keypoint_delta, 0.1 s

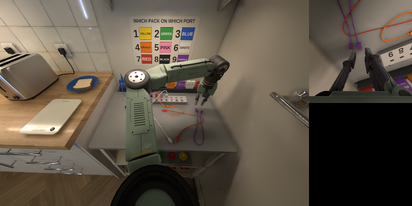R 284 448 465, 1 100 8, -90 -2 44, 24. Base. Head 1 45. Camera 529, 0 70 71, 100 0 0

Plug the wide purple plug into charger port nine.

R501507501504499508498501493 B500500500 E499500
